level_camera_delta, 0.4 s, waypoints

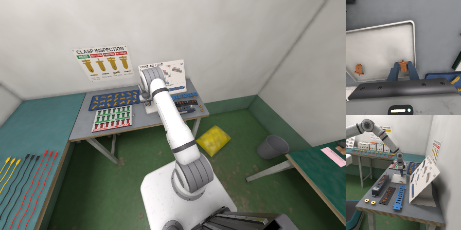R -224 749 742, -5 98 20, -96 0 -27, 24. Camera 766, 0 77 64, 100 0 0

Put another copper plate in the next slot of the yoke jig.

R501455500500501500498
